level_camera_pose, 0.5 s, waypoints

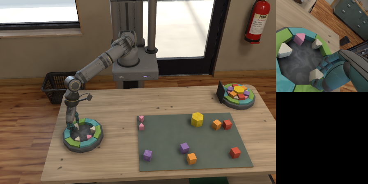R -318 926 822, 8 98 17, -34 19 -92, 20, tips 12 21 105, 20 53 107, 6 54 106. Base. Camera 974, -1 66 76, 100 1 0
R421731456508598517466519408020t500500500i500500500m500500500 B500500500

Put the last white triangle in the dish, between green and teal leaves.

R422728456508598517466519408037t501492500i500512499m500509500
